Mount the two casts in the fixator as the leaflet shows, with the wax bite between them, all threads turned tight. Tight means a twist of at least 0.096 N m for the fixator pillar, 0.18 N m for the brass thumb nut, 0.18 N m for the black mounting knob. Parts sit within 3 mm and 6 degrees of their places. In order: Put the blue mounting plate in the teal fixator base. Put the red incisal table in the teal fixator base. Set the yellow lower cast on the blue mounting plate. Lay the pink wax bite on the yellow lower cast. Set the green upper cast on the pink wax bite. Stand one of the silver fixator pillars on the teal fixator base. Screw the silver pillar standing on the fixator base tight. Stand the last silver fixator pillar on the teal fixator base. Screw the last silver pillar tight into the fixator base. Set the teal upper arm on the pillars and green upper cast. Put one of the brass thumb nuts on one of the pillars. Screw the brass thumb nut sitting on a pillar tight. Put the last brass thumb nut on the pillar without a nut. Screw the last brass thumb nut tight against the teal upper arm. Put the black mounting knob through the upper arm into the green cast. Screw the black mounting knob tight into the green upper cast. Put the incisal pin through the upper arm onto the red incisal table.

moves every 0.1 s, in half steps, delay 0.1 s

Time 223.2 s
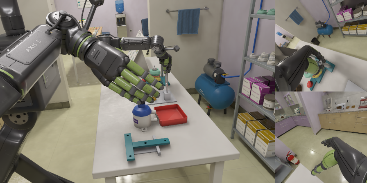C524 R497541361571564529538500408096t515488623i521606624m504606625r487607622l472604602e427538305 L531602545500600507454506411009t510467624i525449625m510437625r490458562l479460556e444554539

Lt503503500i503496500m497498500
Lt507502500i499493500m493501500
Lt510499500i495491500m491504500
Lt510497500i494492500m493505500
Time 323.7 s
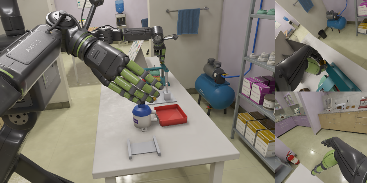C524 R497541362571564529538500408096t515488623i521606624m504606625r487607622l472604602e427538305 L528595573499600501478501402016t521469624i517435625m502441625r491458562l479459556e445543539

Li503510497m503504497
Lt493485495i504511497m504504497
Lt494484495i504511497m504504497
Lt495483495i503512497m504505497
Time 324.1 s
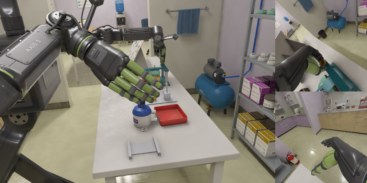C524 R497541362571564529538500408096t515488623i521606624m504606625r487607622l472604602e427538305 L528595573499600501478501402018t517470624i521436625m506438626r491458562l479459556e445543539

Lt496482495i501512497m503506497
hold
Lt497500500i502501500m501499500
Lt498503500i504498500m501496500
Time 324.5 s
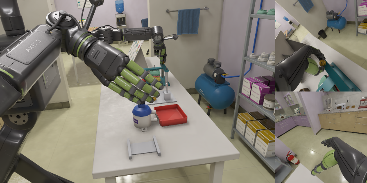C524 R497541362571564529538500408096t515488623i521606624m504606625r487607622l472604602e427538305 L528595573499600501478501402017t509469624i527440625m512435626r491458562l479459556e445543539

Lt498504500i504497500m500496500
Lt502503500i500496500m497498500
Lt508503500i494494500m492501500
Lt514501500i489493500m488505500
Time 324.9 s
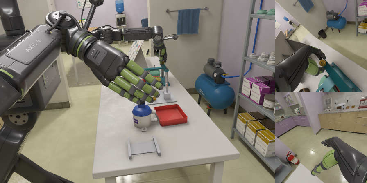C524 R497541362571564529538500408096t515488623i521606624m504606625r487607622l472604602e427538305 L527595573499600501478501402024t508473624i531437625m512431626r491458562l479459556e445543539

Lt514499500i488494500m490507500
Lt508495499i492499500m495507499
Lt501489498i497506499m501508498
Lt497484496i500512498m504509497
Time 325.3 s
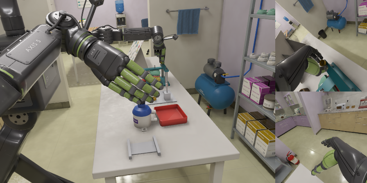C524 R497541362571564529538500408096t515488623i521606624m504606625r487607622l472604602e427538305 L527595573499600501478501402024t523473624i517430625m499437626r491458562l479459556e445543539

Lt493487497i501512498m504506498
Lt493488497m503505499
Lt493487497i502510498m502504499
Lt494486496i503510497m503504498
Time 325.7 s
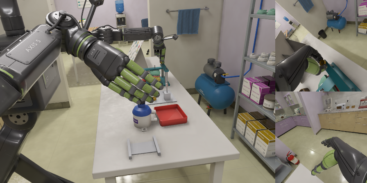C524 R497541362571564529538500408096t515488623i521606624m504606625r487607622l472604602e427538305 L528595573499600501478501402017t521469624i517435625m503440625r491458562l479459556e445543539

Lt494485495i503510497m504504497
Lt494484495i503511497m504505497
Lt495483495i503511497m504505497
Lt496482495i502512497m503506497
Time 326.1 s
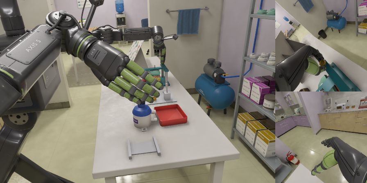C524 R497541362571564529538500408096t515488623i521606624m504606625r487607622l472604602e427538305 L528595573499600501478501402018t515470624i522437625m507437626r491458562l479459556e445543539

hold
Lt497499500i503502500m502499500
Lt498502500i504499500m501497500
Lt497504500i505497500m501496499
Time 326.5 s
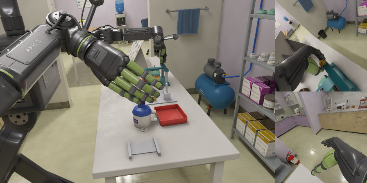C524 R497541361571564529538500408096t515488623i521606624m504606625r487607622l472604602e427538305 L528595573499600501478501402017t509469624i528440625m512434626r491458562l479459556e445543539

Lt500504500i502496500m499497500
Lt506504500i496494500m494499500
Lt512502500i490493500m489504500
Lt514500500i488494500m488507500
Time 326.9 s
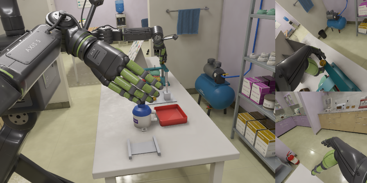C524 R497541362571564529538500408096t515488623i521606624m504606625r487607622l472604602e427538305 L527595573499600501478501402026t509474625i530436625m510430626r491458562l479459556e445543539

Lt510497500i490498500m493507500
Lt504491499i495504500m499507499
Lt498485497i498510499m503509498
Lt496483496i500512498m504509497
